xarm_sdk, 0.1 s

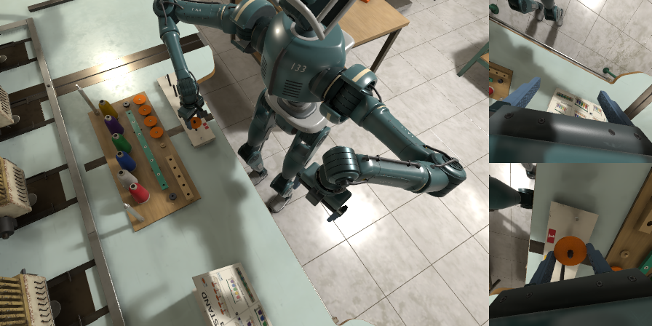R 339 -243 92, 0 -1 -100, 97 26 0, 59. L 362 359 386, 0 0 -100, 0 100 0, 110. Base. Camera 673 399 1068, -33 -32 -89, -74 68 3
right.set_servo_cartesian([339.2, -243.0, 92.1, 179.9, 0.4, 105.0])
right.set_gripper_position(452)
left.set_servo_cartesian([362.3, 358.8, 385.6, -179.9, 0.0, 180.0])
left.set_gripper_position(850)
base.move(0.0, 0.0, 0.0)

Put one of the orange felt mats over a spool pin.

right.set_servo_cartesian([339.2, -243.0, 60.0, 179.9, 0.4, 105.0])
right.set_gripper_position(437)
left.set_servo_cartesian([362.5, 358.7, 385.5, -179.9, 0.0, 180.0])
base.move(-0.1, 0.0, 0.0)
